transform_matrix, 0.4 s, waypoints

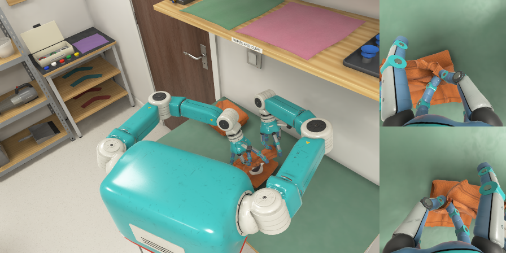R 484 -168 915, -24 -27 -93, -64 77 -5, 0, tips 0 -1 122, 76 0 122, 0 12 122, -75 0 122. L 356 -106 919, -13 -43 -89, -98 -10 19, 0, tips 0 -1 121, 76 0 122, 0 -12 122, -83 0 119. Base. Camera -388 -381 1895, 60 42 -68, 46 -88 -14
right matrix: -0.730 -0.639 -0.240 0.484 -0.584 0.767 -0.267 -0.168 0.355 -0.055 -0.933 0.915; gripper: 0.000; thumb: 0.000 -0.001 0.122; index: 0.076 0.000 0.122; middle: 0.000 0.012 0.122; ring: -0.075 0.000 0.122
left matrix: 0.168 -0.977 -0.129 0.356 -0.898 -0.098 -0.429 -0.106 0.407 0.188 -0.894 0.919; gripper: 0.000; thumb: 0.000 -0.001 0.121; index: 0.076 0.000 0.122; middle: 0.000 -0.012 0.122; ring: -0.083 0.000 0.119
base: 0.000 0.000 0.000

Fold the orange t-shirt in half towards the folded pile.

right matrix: -0.723 -0.641 -0.257 0.492 -0.568 0.764 -0.305 -0.141 0.392 -0.075 -0.917 0.910; thumb: 0.000 0.028 0.096; middle: 0.000 -0.027 0.085
left matrix: 0.183 -0.970 -0.158 0.363 -0.870 -0.085 -0.485 -0.086 0.457 0.227 -0.860 0.914; thumb: 0.000 -0.027 0.096; middle: 0.000 0.026 0.086; ring: -0.084 0.000 0.118
